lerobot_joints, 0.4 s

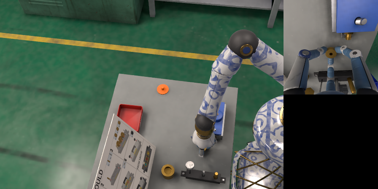R joints 12 49 36 121 -59 32 -78, 421 122 22, -1 -1 -100, -84 54 1, 24, tips 0 -20 146, 18 11 147, -17 9 146. Torso joints 582. Base. Camera 417 793 1558, 17 -50 -85, -98 -19 -9
{"j1.pos": 12.2, "j2.pos": 48.9, "j3.pos": 36.4, "j4.pos": 120.7, "j5.pos": -59.1, "j6.pos": 31.6, "j7.pos": -78.2, "grip.pos": 17, "thumb_x.pos": 0.0, "thumb_y.pos": -19.6, "thumb_z.pos": 146.2, "index_x.pos": 17.7, "index_y.pos": 10.6, "index_z.pos": 146.6, "middle_x.pos": -16.6, "middle_y.pos": 9.5, "middle_z.pos": 145.9, "t1.pos": 582.0, "forward.pos": 0.0, "left.pos": 0.0, "turn_left.pos": 0.0}

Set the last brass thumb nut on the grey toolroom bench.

{"j1.pos": 11.6, "j2.pos": 49.2, "j3.pos": 35.7, "j4.pos": 120.6, "j5.pos": -59.8, "j6.pos": 31.1, "j7.pos": -77.4, "grip.pos": 6, "thumb_x.pos": 0.5, "thumb_y.pos": -15.6, "thumb_z.pos": 144.7, "index_x.pos": 11.6, "index_y.pos": 7.1, "index_z.pos": 144.0, "middle_x.pos": -12.7, "middle_y.pos": 7.4, "middle_z.pos": 144.0, "t1.pos": 582.0, "forward.pos": 0.0, "left.pos": 0.0, "turn_left.pos": 0.0}
